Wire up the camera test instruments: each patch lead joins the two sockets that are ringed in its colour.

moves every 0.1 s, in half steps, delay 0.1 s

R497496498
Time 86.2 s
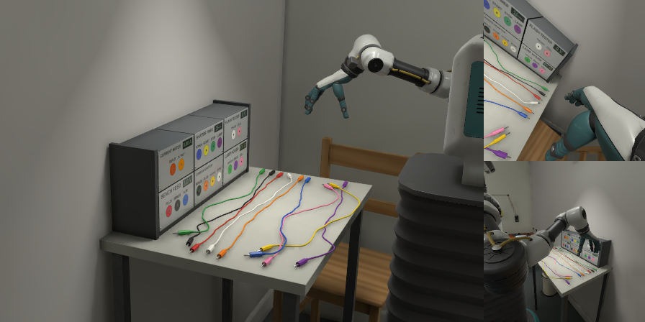C517 R568596707500600500408500539096t515488623i521606624m504606625r487607622l472604602e666574692

R497490498
R497476498e501482498
R500458497e500468497
R500444497e496460495
R498446496e495464494
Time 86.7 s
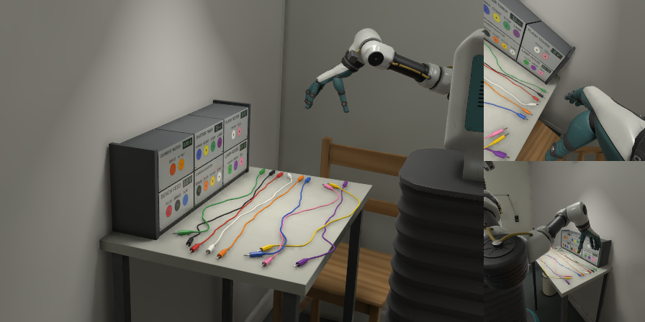C517 R568589707500600500408500539096t515488623i521606624m504606625r487607622l472604602e665569691

R497452498e495466494
R497464498e498468493
R497482498
hold
hold
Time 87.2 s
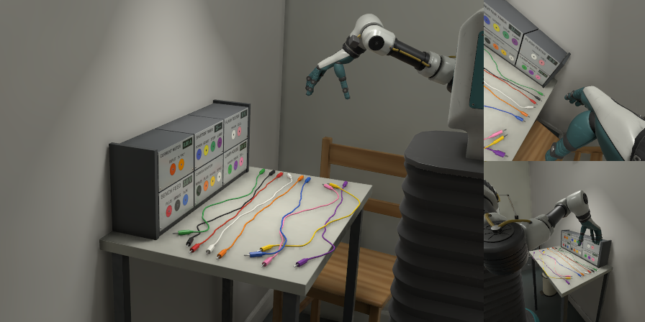C517 R568582707500600500408500539096t515488623i521606624m504606625r487607622l472604602e664565690

hold
hold
hold
B500500502
B499501510
B499502522
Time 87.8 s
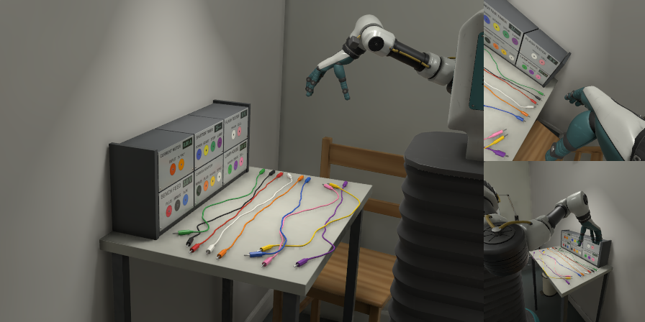C517 R566582706500600500407500538096t515488623i521606624m504606625r487607622l472604602e663565690

B498504535
B497505547
B496506557
B496506566
B495507573
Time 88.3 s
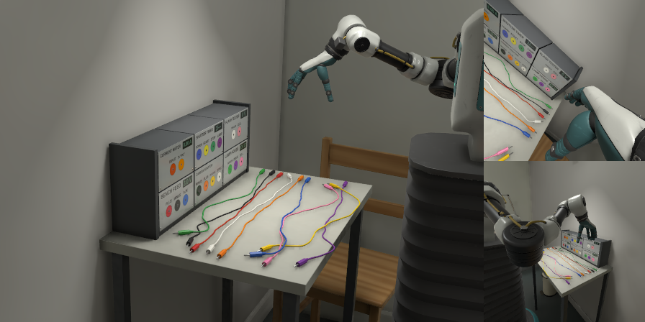C517 R548582692500600500403500524096t515488623i521606624m504606625r487607622l472604602e643565691

R498498499 B495507578
B494508582
B494508583
B494508582
B495507579
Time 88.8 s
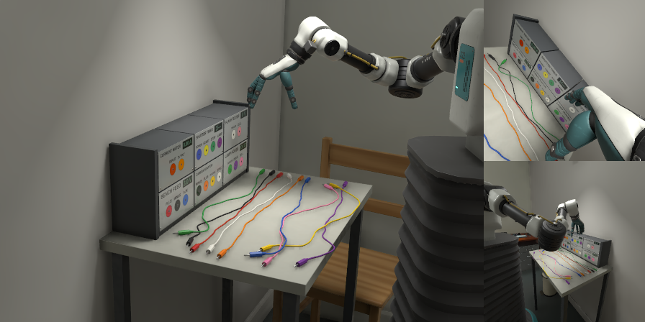C517 R520582660500600500400500496096t515488623i521606624m504606625r487607622l472604602e611565684

B496506573
B496506565
B496506556
B497505547
B498503535
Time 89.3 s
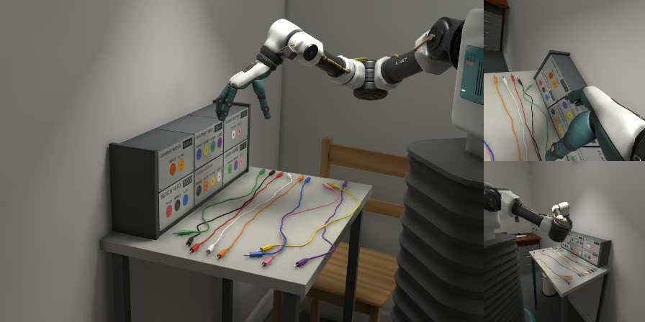C517 R503582627500600500404500472096t515488623i521606624m504606625r487607622l472604602e588565673

B499502522
B499501510
hold
hold
hold
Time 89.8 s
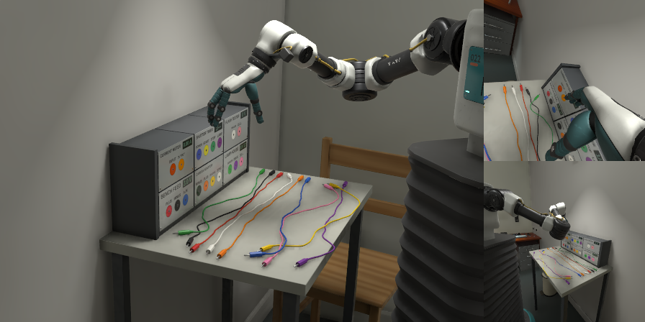C517 R501582619500600500406500467096t515488623i521606624m504606625r487607622l472604602e584565671

hold
hold
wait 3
Ri499500500m500493500r500499500
Ri497500500m500467494r500480501l501492504
Ri495500500m501445473r501448487l503463506
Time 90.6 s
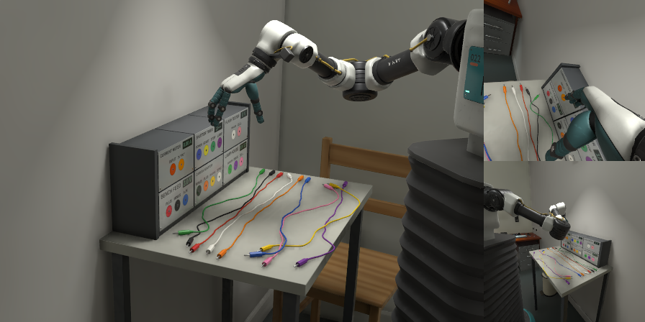C517 R501582619500600500406500467096t515488623i520606624m504601625r487605622l472604602e584565671

Rm502451457r502438457l507439486
Ri497500500m502474462r502461448l506449460
Rm501493480r502488463l504476457
Rm500498493r501499488l500497473
Rm500500495r500500498l500500490
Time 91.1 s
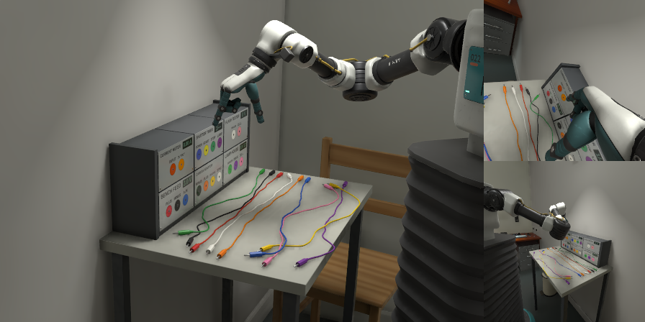C517 R501582619500600500406500467071t515488623i515605624m506544579r490540570l479538567e584565671

R499498494t500505501i500491501r500500497l500500495
R496506489497502500500t500512501i500484500
R489516481496506499500t500514501i500485496
R480534470493512499500t500512497i500486486
R473550454490514500500t500510491i501488484
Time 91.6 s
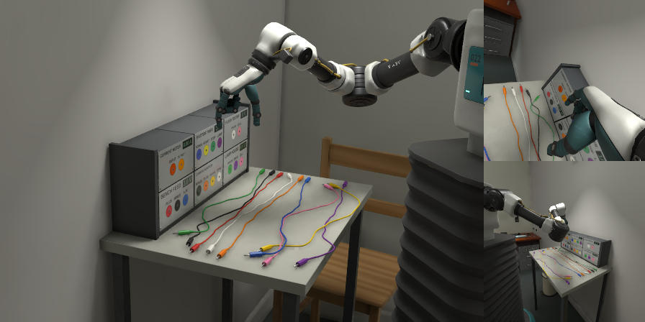C517 R500584617500600498405500470049t515501624i515587622m506544575r490540566l478539559e582576662

R467566444487518500500t500512483i501490489
R465576437487520500500t500509486i501490496
R463580436487522500500t501511491i501491499
R465582437487522500500t501511497i501489500
R465582440487520500500t502511499i501495500
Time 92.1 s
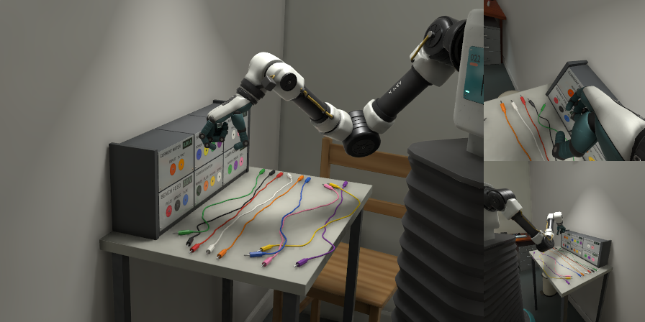C517 R491602602500599486401498486022t516519607i517569608m506544575r490540566l478539559e581598630

R466584443486520502500t501509500i501496500
R467584444486520502500
R467586444486520502500t499498500i500498499
R468586447487520500500t500499499i501495498m500500498r500501498l500501499
R471584452487520500500i500499500m500500499r500501500l501500500
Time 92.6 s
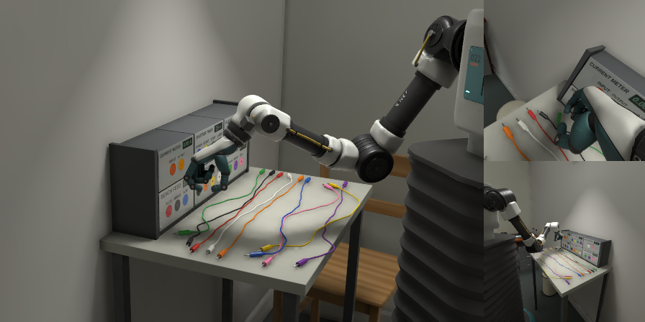C517 R481626586497596473400498504011t517527606i518562607m506544574r490540566l478539559e583603610

R479576461487518500500t500504498i500496498m500500499r500500499l501500499
R485564473488516503500t500503500i499502501m500500501r500500501l500500501
R492546484490514503500t500502500i500499500m500500501r499500500
R498528493494510501500t500500501i499502501r500500501l500500501
R500510497497506500500
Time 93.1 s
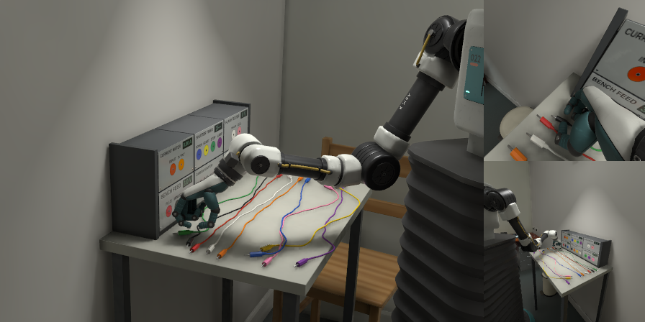C517 R477640580493594466401498517006t517531606i518561607m506544574r490540566l478539559e585604603

hold
Ri500501500
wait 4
R504494498
R504492498
hold
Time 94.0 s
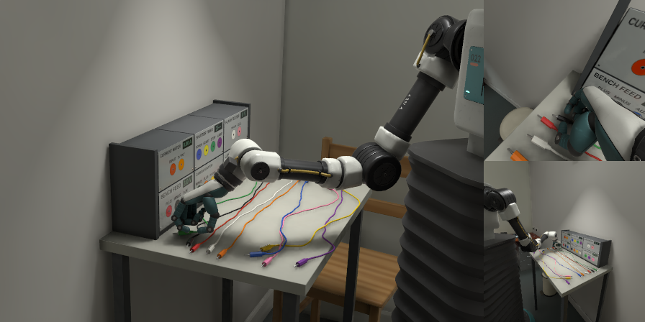C517 R477641580492593465402499518008t517531606i518563608m506544574r490540566l479539560e585604603

hold
hold
R500504500
R496510502
R490520503499500502500
R488524503
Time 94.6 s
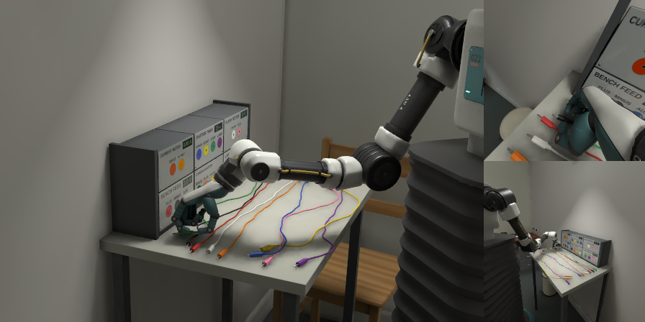C517 R476643580492593465402499518008t517531606i518563608m506544574r490540566l479539560e584604603

R490526503
R496520502
R502516501
R503508500
R504506498
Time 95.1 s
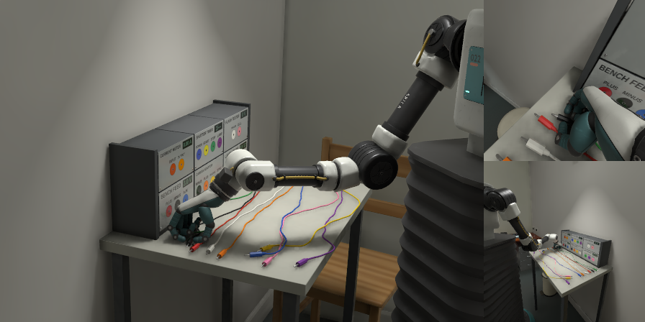C517 R474648581491593465402498518008t517531606i518563608m506544574r490540566l479539560e583603603

hold
hold
Rt500505500i500495500
hold
Ri500495500
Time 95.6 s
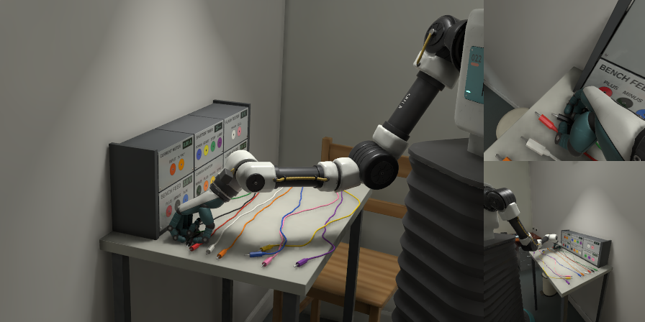C517 R474648581491593465402497518004t517533606i518561608m506544574r490540566l479539560e583603602

Ri501495500
Rt500498500i500499500
Rt501501498i501497498m500500499r500500499l500500499
Rt501505498i501494497m500500497r500500497l501500497
Rt500506497
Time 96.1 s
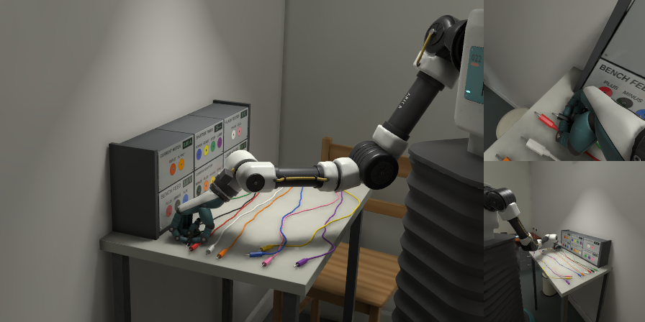C517 R474649581491593465402497518001t518534606i519557607m506544573r490540566l479539559e583603602

Rt500506498i501494498m500500497r500500497l501500497
Rm500500497r500500497
Ri501494497m500500497r500500497l500500498
Rm500500497r500500497l500500498
hold
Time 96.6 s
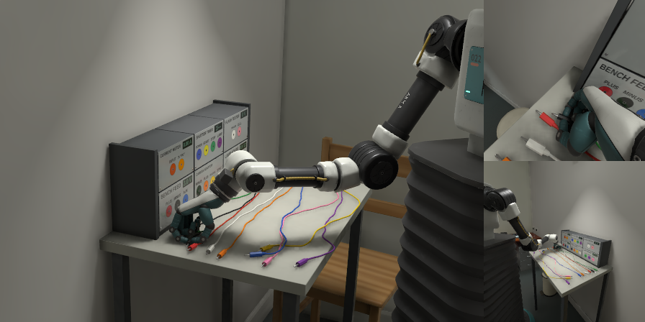C517 R474649581491593465402498518000t518535606i519556607m506544568r490540561l479539555e583603603

Rm500500497r500501497l500501498
hold
Rm500500497l500501498
Rm500501498r499501499
Rt500507497i501493497l500501499
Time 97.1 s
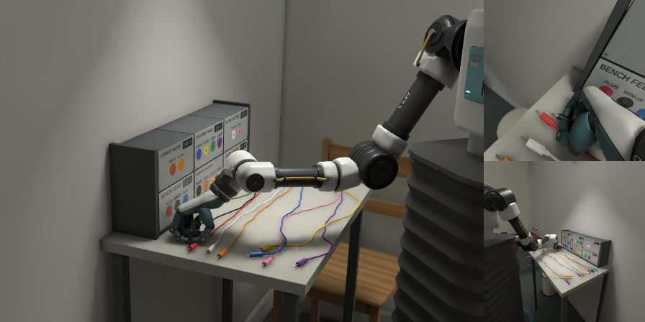C517 R474649581491593465402498518000t518535606i519556607m506544564r490541557l479540552e583603603

R504498498t501512494i502489494r500502499
R506490499500502500500t501514493i502487493
R506470499500506500500i503487492l500501500
R503448500497514500500t501510495i501490494m500500499r499501499
R501426498496522499500t501506497i500493496l500501499
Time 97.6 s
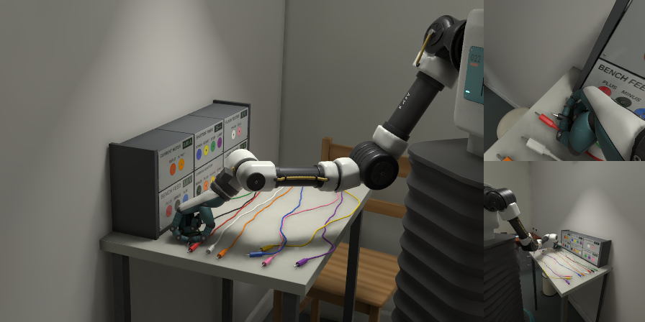C517 R474644581490593464403498523000t517536606i519556608m506545563r490543556l478542551e583603602

R503416500494528498500
R502416501494534498500
R498430506494536498500t501508497i502492496
R495448509493538499500t501510496i502491495
R495460514493540499500t501508496i501492495
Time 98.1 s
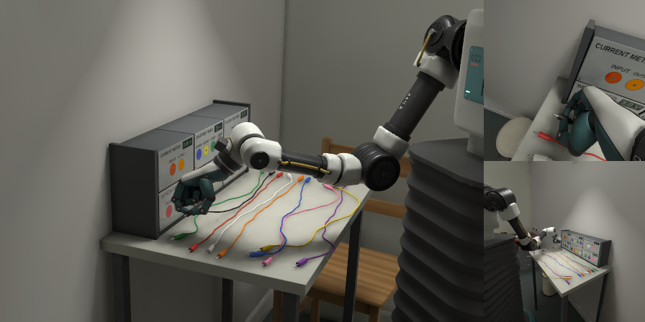C517 R473627582481591463413501549000t518535606i519556608m506545562r489543556l478542550e582602598

R496472515491542498500t501506497i501493496
R496474515492542497500i501493496
R495476514492540497500
R496478515493540499500
R498482516493542499500
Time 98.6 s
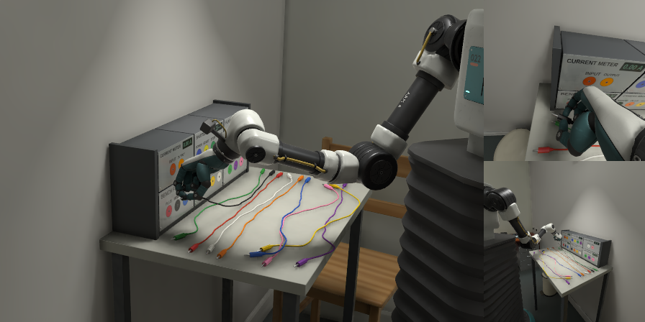C517 R472621586471589465433507574000t518535606i519556608m506545562r489543556l478542550e579600594

R499484514493542499500
R499484514492542497500
R501488516492542497500
R502490517494542498500
R502494517493540499500
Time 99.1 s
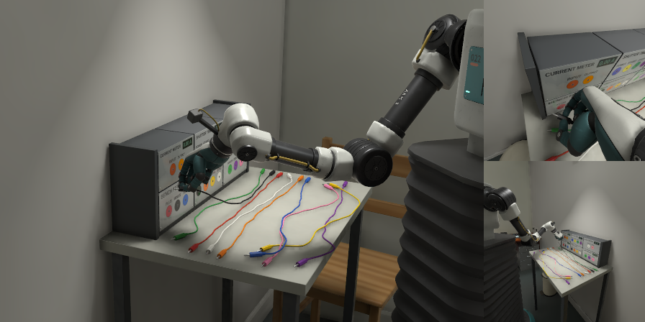C517 R470619590461588472464513592000t518535606i519556608m506545562r489543556l478542550e575597590

R504496518491540498500
R505498519491542498500
R508504519494542498500
R511512521494542498500
R517526523494540498500
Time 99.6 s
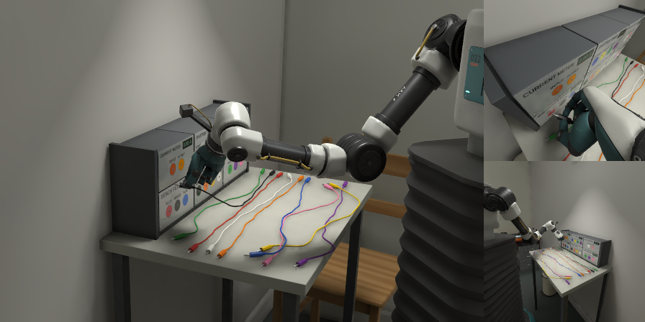C517 R471620596453587483502520598000t518535606i519556608m506545562r489543556l478542550e571593589

R522540527491538498500
R525554527493534499500
R523562526494528498500
R515560519496524499500
R503546515496520499500
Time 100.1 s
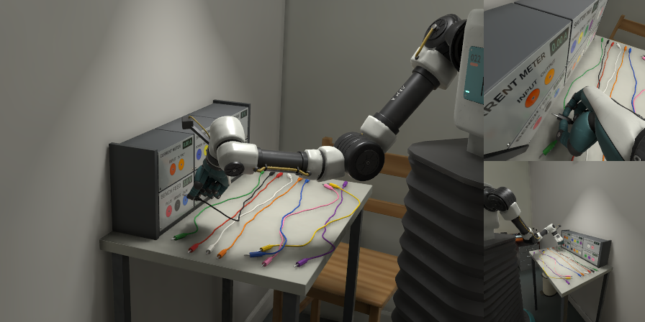C517 R475632602451587491527525593000t518535606i519556608m506545562r489543556l478542550e571594592

R494528511497516500500
R491512508498512499500
R495502504
hold
R504498498
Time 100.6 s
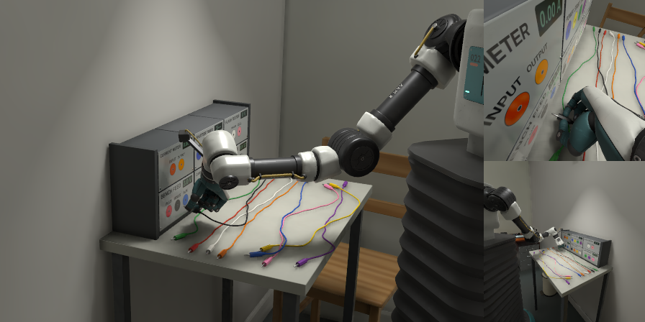C517 R474638605450587495537527589000t518535606i519556608m506545562r489543556l478542550e568592592

hold
hold
R501496498500502500500
hold
hold
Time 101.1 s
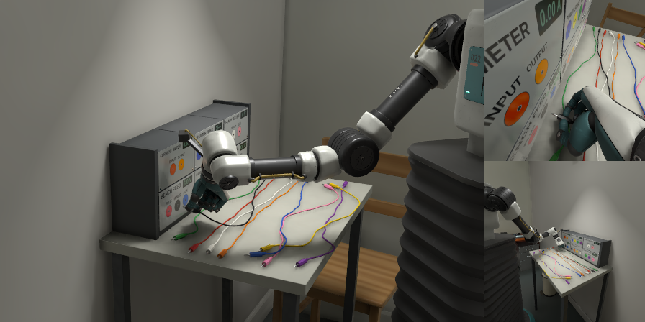C517 R474638605450587495538527589000t518535606i519556608m506545562r489543556l478542550e568592592

hold
R497494500
R493494502499498502500
R486494505
R488496506
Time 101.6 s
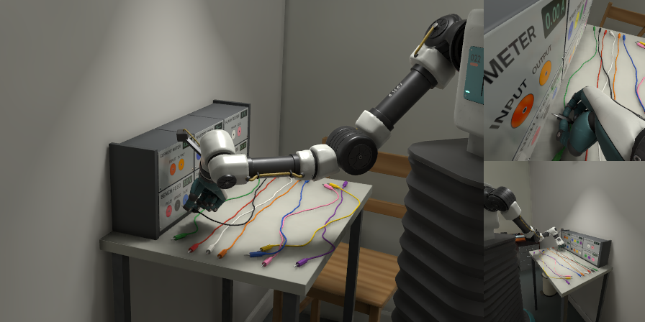C517 R472638605450586494537528589000t518535606i519556608m506545562r489543556l478542550e567591592

R488494506
R492496504
R493494502
R499492502
hold
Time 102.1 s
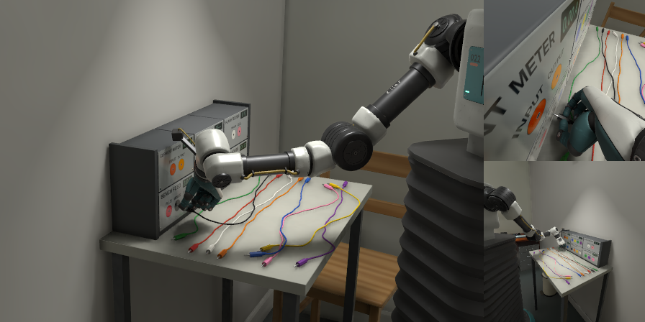C517 R470638606450586494537528589000t518535606i519556608m506545562r489543556l478542550e564588592

R500490503t501508496i502492495
Rt501510495i502491494
Rt501511495i502489494
Rt501512494i502488493
Rt502514493i503487492
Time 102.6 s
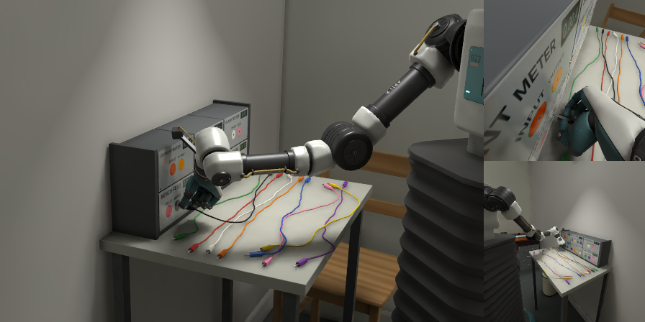C517 R470637607450586494537528589000t517536606i519556608m506545562r489543556l478542550e564588592

Rt502514492i503486491
Rt502516491i503484490
R497494500i504484489
R494492501
R492490501t503516490
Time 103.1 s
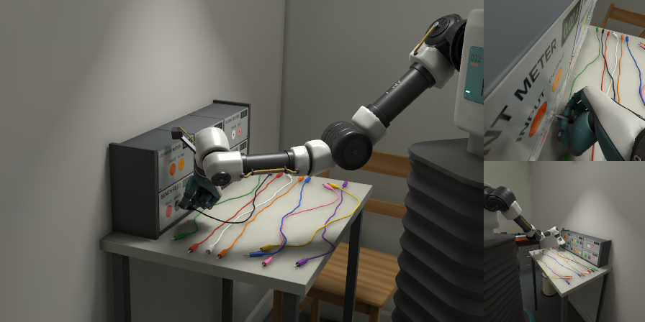C517 R469637607450587494537528589000t516536606i518556609m506545562r489543556l478542550e564588592

R490492503
R492492501
hold
hold
hold
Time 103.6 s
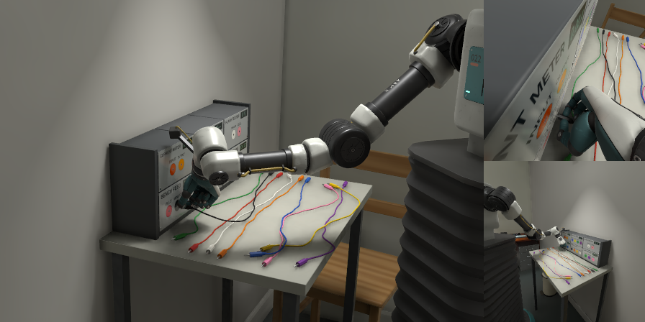C517 R468637607450587494537527589000t517536606i518556609m506545562r489543556l478542550e563587592

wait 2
R501492498t501508496i502491495
R502494497t500500501i500499500
R508494496t500498500i500502500
R516498492t500495501i499504500
R533502487
